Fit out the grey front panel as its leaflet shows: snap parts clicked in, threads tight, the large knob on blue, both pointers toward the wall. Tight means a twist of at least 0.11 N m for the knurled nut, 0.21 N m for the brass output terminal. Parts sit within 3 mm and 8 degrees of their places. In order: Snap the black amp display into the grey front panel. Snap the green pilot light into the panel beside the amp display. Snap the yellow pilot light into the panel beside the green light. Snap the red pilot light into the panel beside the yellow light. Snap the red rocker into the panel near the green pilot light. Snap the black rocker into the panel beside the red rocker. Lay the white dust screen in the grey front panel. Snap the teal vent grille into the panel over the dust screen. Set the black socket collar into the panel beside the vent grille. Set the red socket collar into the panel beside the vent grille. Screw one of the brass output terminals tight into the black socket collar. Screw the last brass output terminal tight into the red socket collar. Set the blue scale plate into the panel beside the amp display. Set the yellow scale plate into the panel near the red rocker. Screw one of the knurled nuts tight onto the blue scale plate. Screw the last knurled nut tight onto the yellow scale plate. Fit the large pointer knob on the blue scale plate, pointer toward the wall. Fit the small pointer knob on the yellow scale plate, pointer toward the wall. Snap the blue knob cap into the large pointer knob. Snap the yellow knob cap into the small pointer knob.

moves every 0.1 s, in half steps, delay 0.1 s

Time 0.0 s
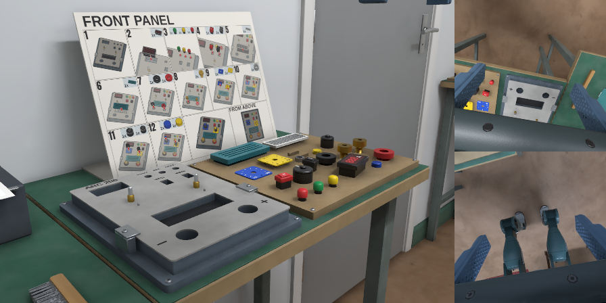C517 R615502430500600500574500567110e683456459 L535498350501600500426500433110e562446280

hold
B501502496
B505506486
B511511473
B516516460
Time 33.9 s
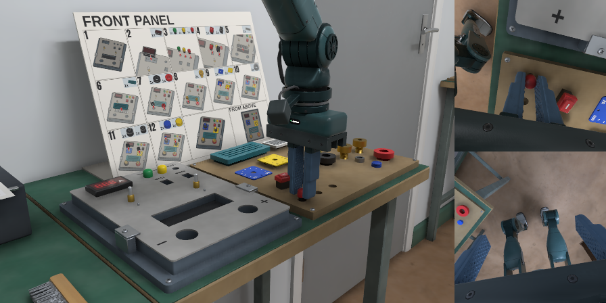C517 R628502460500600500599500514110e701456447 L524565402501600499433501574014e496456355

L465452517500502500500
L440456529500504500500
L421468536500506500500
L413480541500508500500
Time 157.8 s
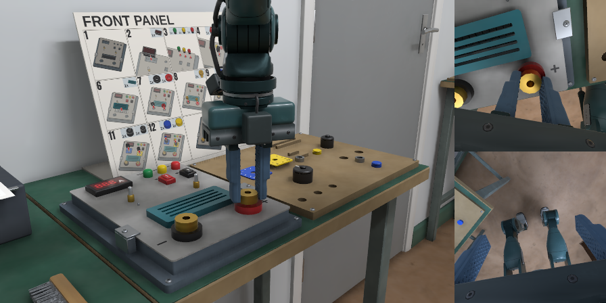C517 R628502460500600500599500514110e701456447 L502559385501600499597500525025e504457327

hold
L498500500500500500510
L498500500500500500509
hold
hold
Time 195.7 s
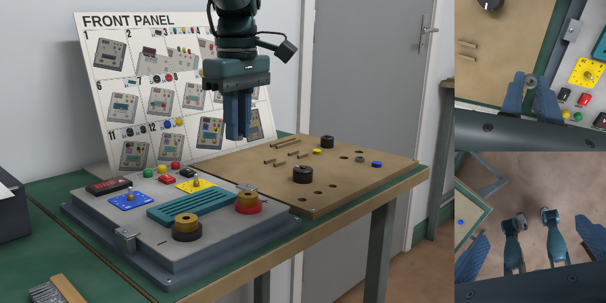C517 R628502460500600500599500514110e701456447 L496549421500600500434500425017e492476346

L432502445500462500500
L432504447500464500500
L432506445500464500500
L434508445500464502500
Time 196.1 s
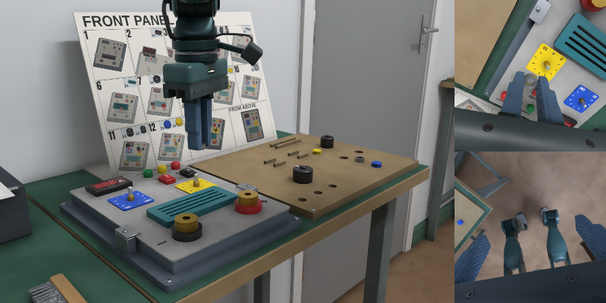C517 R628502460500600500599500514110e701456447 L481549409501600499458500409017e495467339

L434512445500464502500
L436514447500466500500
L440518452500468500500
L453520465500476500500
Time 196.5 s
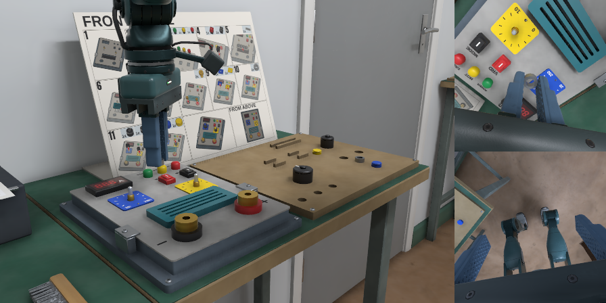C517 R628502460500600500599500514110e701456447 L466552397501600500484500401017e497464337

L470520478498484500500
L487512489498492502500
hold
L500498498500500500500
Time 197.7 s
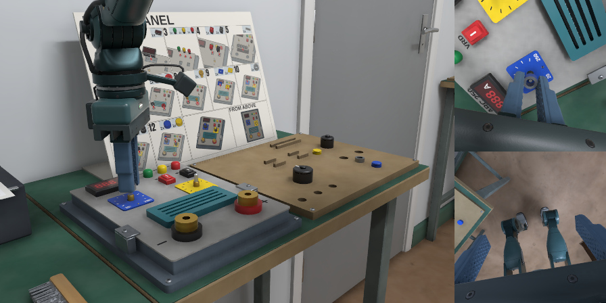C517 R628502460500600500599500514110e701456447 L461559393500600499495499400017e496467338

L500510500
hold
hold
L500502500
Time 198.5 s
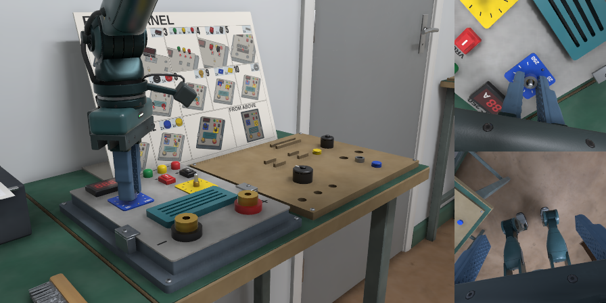C517 R629502460500600500599500514110e701456447 L461561393500600499472499404017e496468339

L500504500500602500500
L500504500500610500500
L500504500500610500500
L500504500500610500500
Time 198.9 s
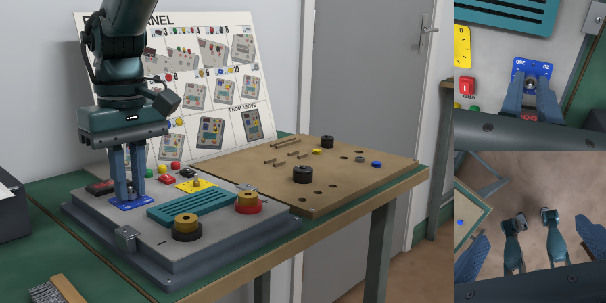C517 R629502460500600500599500514110e701456447 L461561393501600499412500453017e496469338

L500504500500610500500
L500504500500610500500
L500504500500610500500
L500504500500612500500e500510494
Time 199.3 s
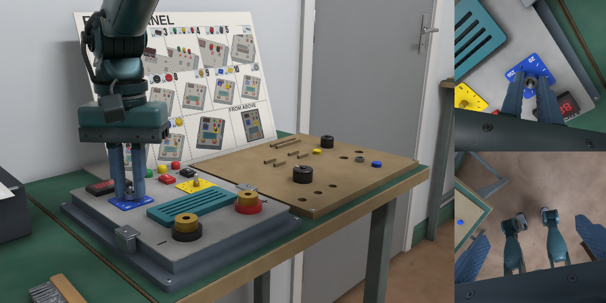C517 R629502460500600500599500514110e701456447 L461561393500600499406501533017e496469338

L500504500500612500500
L500504500500610500500
L500504500500610500500
L500504500500610500500
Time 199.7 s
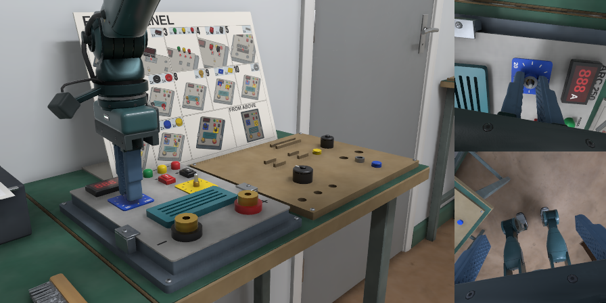C517 R629502460500600500599500514110e701456447 L461561393500600499461501592017e496471337

L500504498500610500500
L500504498500610500500
L500504498500608500500
L500504500500594500500
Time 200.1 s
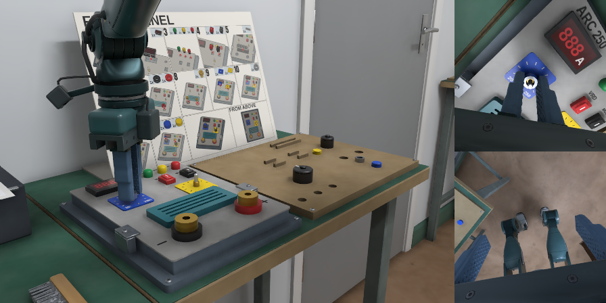C517 R629502460500600500599500514110e701456447 L461561393500600499541501591017e496471336

L500504500500576500500
L500504500500544500500
L500504498500516500500
hold
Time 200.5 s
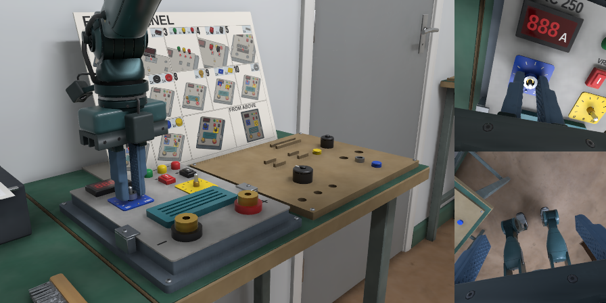C517 R629502460500600500599500514110e701456447 L461561393500600499570501571017e496471336

hold
L500504500500502500510
L500504500500502498507
L500504500500500498500
hold
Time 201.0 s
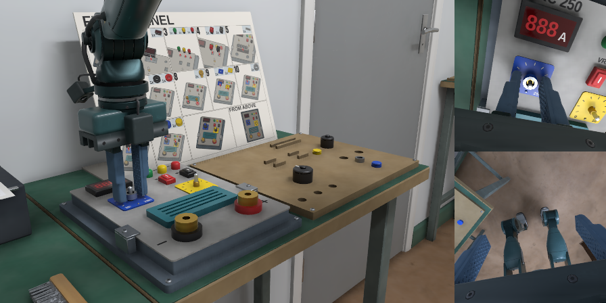C517 R628502460500600500599500514110e701456447 L461562393501600499571500570024e495472336

L500500498500494500500
L500500498500470500500
L500500500500444500500
L500500502500418500500
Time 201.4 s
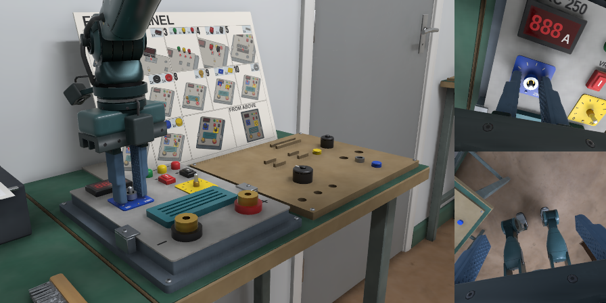C517 R628502460500600500599500514110e701456447 L461562393501600499559500581024e495471336

L500498500500400500500e500504498
L500498500500392500500
L500500500500390500500
L500500500498392500500
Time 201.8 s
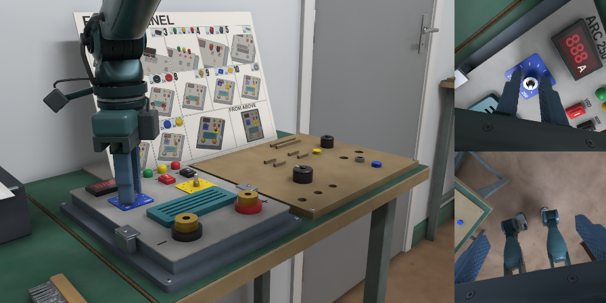C517 R628502460500600500599500514110e701456447 L461562393501600500488500599024e496471336

L500500502498392500500
L500500502500390500500
L500500500500390500500
L500498500500390500500
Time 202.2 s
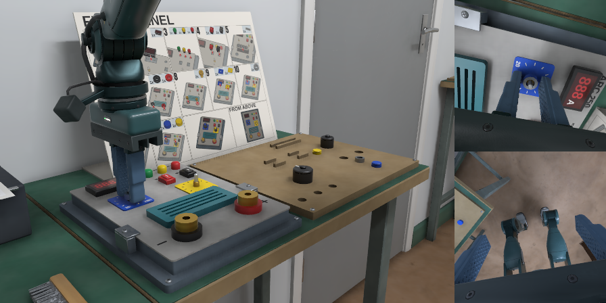C517 R628502460500600500599500514110e701456447 L461562393501600499418501558024e495470337

L500498500500392500500
L500500500500392500500
L500500500500392500500
L500500500500392500500
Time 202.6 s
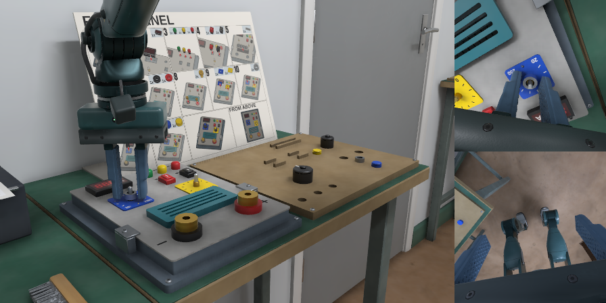C517 R628502460500600500599500514110e701456447 L461562393500600499402500479024e496469338

L500500500500392500500
L500500502500392500500e500502500
L500498500500390500500
L500500500500392500500
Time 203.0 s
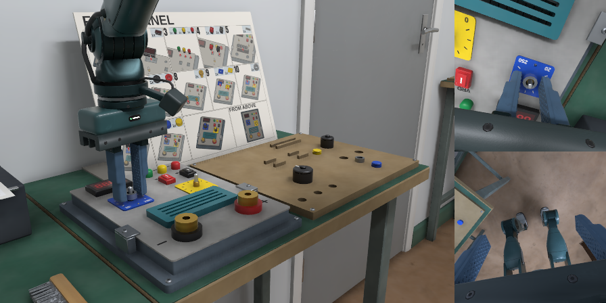C517 R628503460500600500599500514110e701456447 L461561393500600499450499414024e496468338

L500500500500392500500
L500500502500390500500
L500498500500392500500
L500498500502392500500
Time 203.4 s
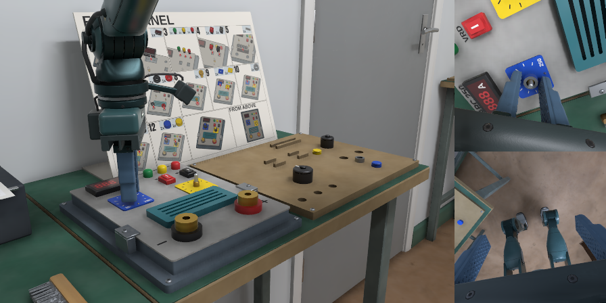C517 R628502460500600500599500514110e701456447 L461561393500600499530499405024e496467339

L500500500500390500500
L500500500500390500500
L500500500500394500500
L500498500500408500500
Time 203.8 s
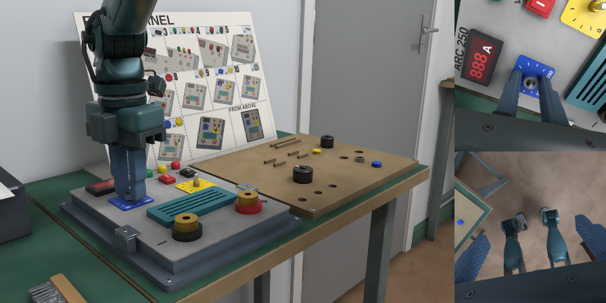C517 R628502460500600500599500514110e701456447 L461561393500600499591499458024e496466340

L500498500500428500500
L500500500500460500500
hold
hold
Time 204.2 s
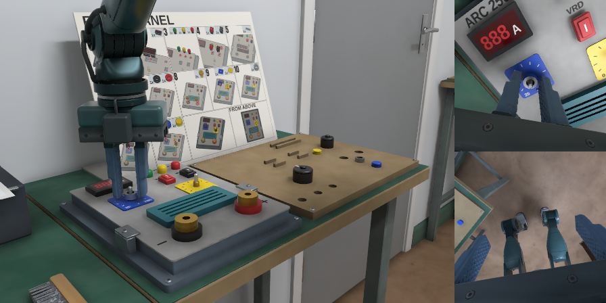C517 R628502460500600500599500514110e701456447 L461561393501600499600499500024e496465341

L500500500500500500476
hold
hold
hold
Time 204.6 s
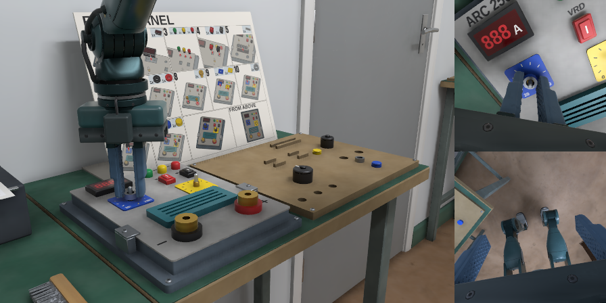C517 R628502460500600500599500514110e701456447 L461561393501600499600499500017e496465341

hold
hold
L500500500500528500500
L500500500500558500500
L500500500500584500500
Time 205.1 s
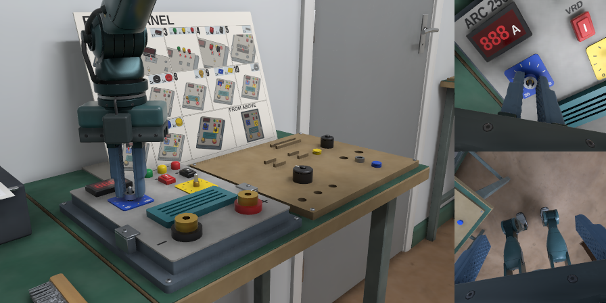C517 R628502460500600500599500514110e701456447 L461561393501600499599499485017e496465340

L500500500500600500500
L498500500500606500500
L498500500500610500500
L498500500502610500500
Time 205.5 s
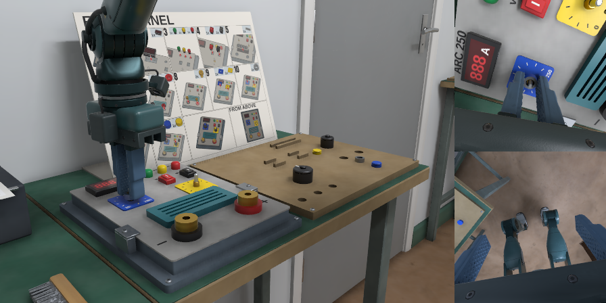C517 R628502460500600500599500514110e701456447 L461561393501600499562499422017e496467339

L498500500502608500500
L498500500500608500500
L498500500500610502500
L498500502502610502500
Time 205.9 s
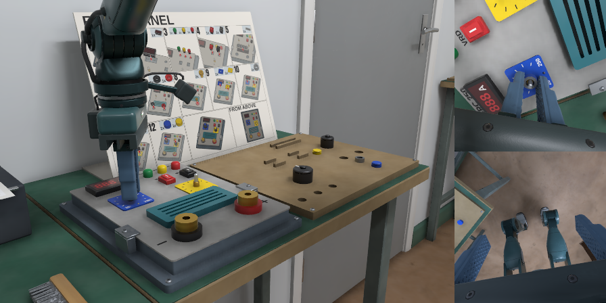C517 R628502460500600500599500514110e701456447 L461561393501600499484499401017e496467338

L498500502500608500500
L498500502500608500500
L498500502502610500500
L498500502502610500500
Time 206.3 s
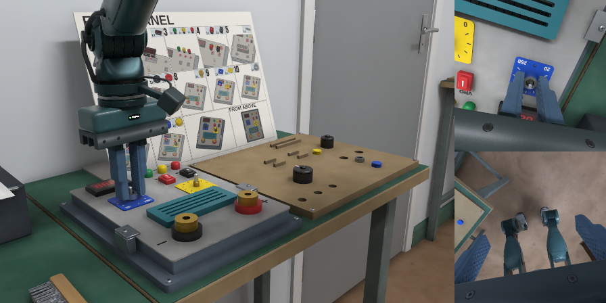C517 R628502460500600500599500514110e701456447 L461561393501600499416500445017e496468338

L498502502502608500500
L498502502502610500500
L500502502500608500500e500512494
L500502502500610500500
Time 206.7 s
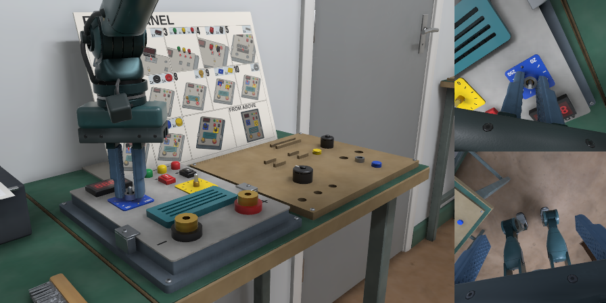C517 R628502460500600500599500514110e701456447 L461561393501600499403501525017e496470337

L500502502500610500500
L500502502500608500500
L500502502502608500500
L502502502502610500500
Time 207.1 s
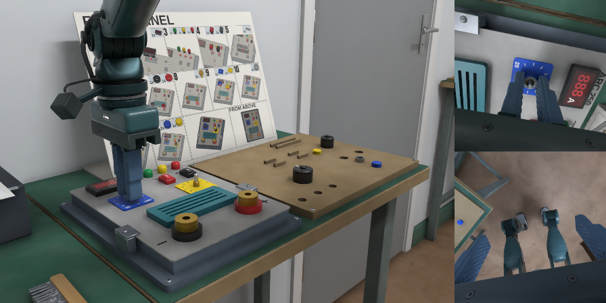C517 R628502460500600500599500514110e701456447 L461561393500600499453501588017e496471336

L502502502500610500500
L502502502500608500500
L502502500500604500500
L502502500500590500500
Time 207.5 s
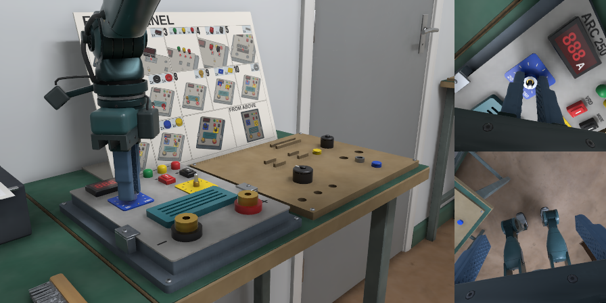C517 R628502460500600500599500514110e701456447 L461561393500600499533501594017e496471336

L502502500500570498500
L502502500500540498500
hold
L502502500500502500500
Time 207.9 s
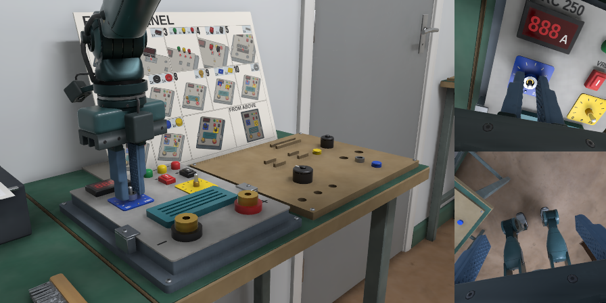C517 R628502460500600500599500514110e701456447 L461561393500600499569500572017e496472336

hold
hold
L502502500500498500510
L502502500500498500507
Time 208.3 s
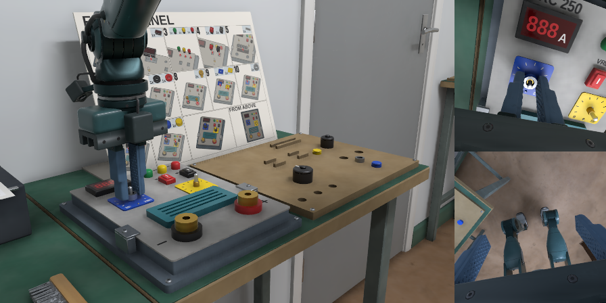C517 R628502460500600500599500514110e701456447 L461561393500600499570501572019e496472336

hold
hold
L498498498500496500500
L498498498500472500500
L500500500500442500500
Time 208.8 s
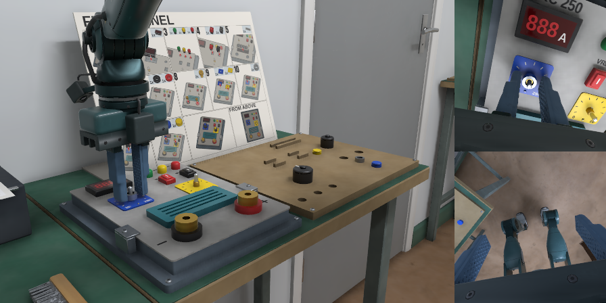C517 R628502460500600500599500514110e701456447 L461561393500600499567501574024e496471336

L500500500500416500500
L500500500500400500500
L500500500500392500500
L500500500500392500500e498506500
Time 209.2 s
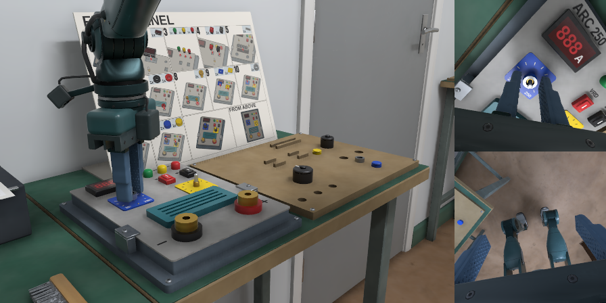C517 R628502460500600500599500514110e701456447 L461561393500600499506501600024e496471337

L500500502500392500500
L500500500500392500500
L500500500500390500500
L500500500500390500500
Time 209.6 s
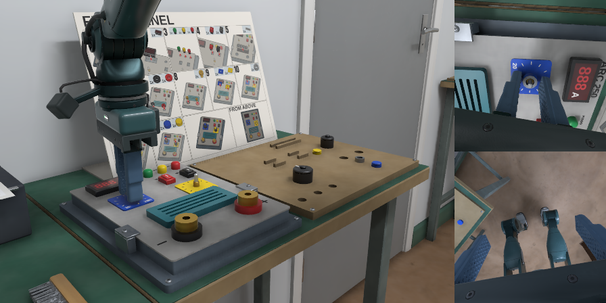C517 R628502460500600500599500514110e701456447 L461561393500600499431501572024e496471337

L500500500500392500500
L498500500500390500500
L500500500500390500500
L500500500500390500500
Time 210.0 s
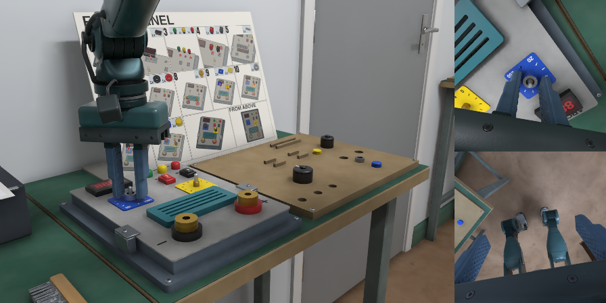C517 R628502460500600500599500514110e701456447 L461561393500600499400500497024e495470337

L500500500500392500500
L500500500500392500500
L500500500500390500500
L500500500500390500500
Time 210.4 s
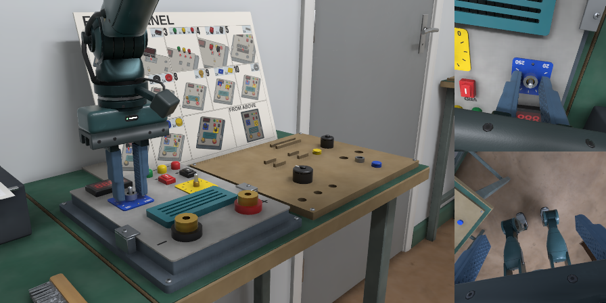C517 R628502460500600500599500514110e701456447 L461561393500600499434499425024e496468338

L500500500500392500500
L500500500502392500500
L500500500502392500500
L500498502500392500500e500500500
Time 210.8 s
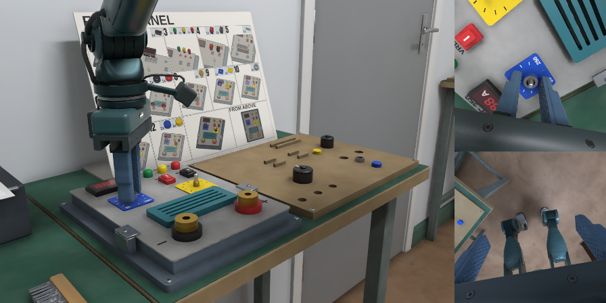C517 R628502460500600500599500514110e701456447 L461561393500600500512499401024e496467339

L500500502500392500500
L500500500500392500500
L500500498500392500500
L500500500500394500500
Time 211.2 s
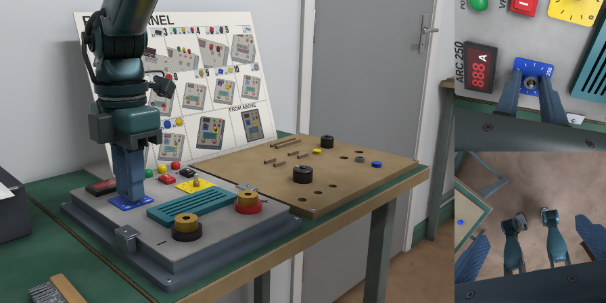C517 R628502460500600500599500514110e701456447 L461561393500600499581499441024e496466339

L500500500500408500500
L500500500500428500500
L500500500500460500500
L500500500500486500500
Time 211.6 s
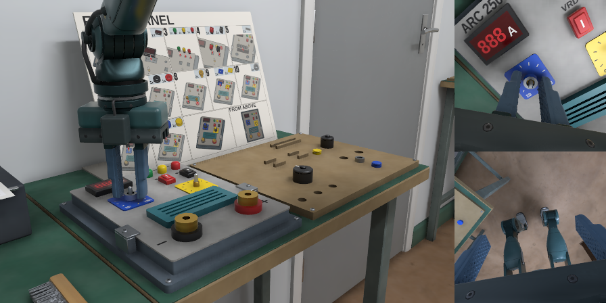C517 R628502460500600500599500514110e701456447 L461561393500600499600500499024e496465340

hold
L500500500500502500476
hold
L500500500500500500500
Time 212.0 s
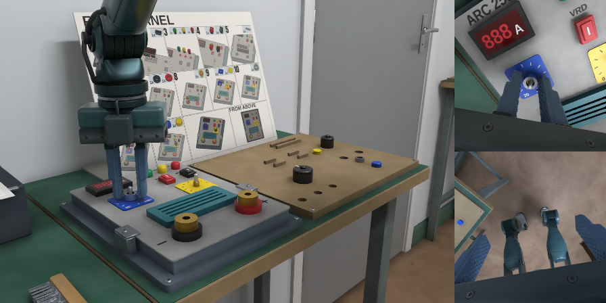C517 R628502460500600500599500514110e701456447 L461561393500600499600500502018e496465340

hold
hold
hold
L500500500500530500500
L500500500500562500500
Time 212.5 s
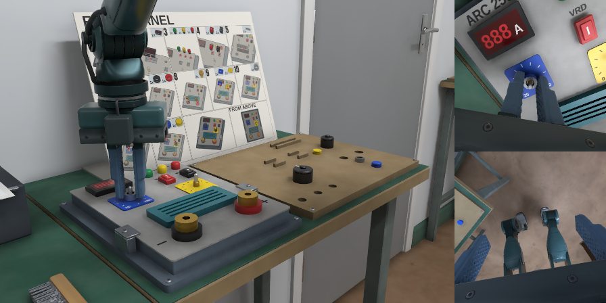C517 R628502460500600500599500514110e701456447 L461561393500600499600500499017e496466340

L500500500500584500500
L500500500500600500500
L498500500500606500500
L498500500500608500500
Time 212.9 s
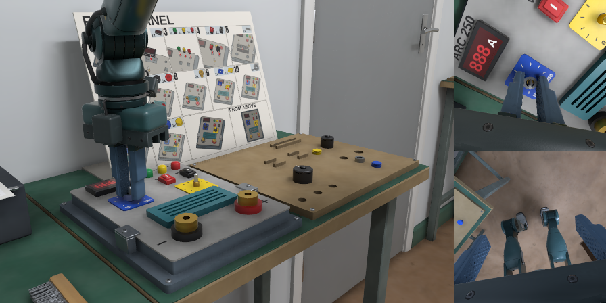C517 R628502460500600500599500514110e701456447 L461561393500600499577499436017e496467339

L498500500500610500500
L498500500500610500500
L498500500500608500500
L498500500500608500500
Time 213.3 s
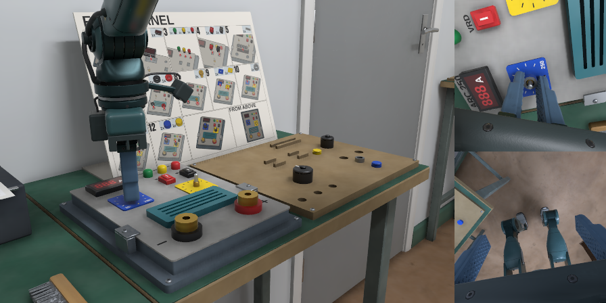C517 R628502460500600500599500514110e701456447 L461561393501600499505499400017e496468339

L498500502500608500500
L498500502502610500500
L498500502502610500500
L498500502502608500500
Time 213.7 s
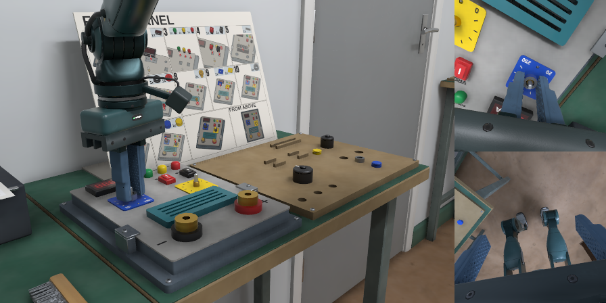C517 R628502460500600500599500514110e701456447 L461561393501600499430500429017e496468338

L498500502502608500500
L498500502502610500500e500512494
L498500502500608500500
L500500502500608500500
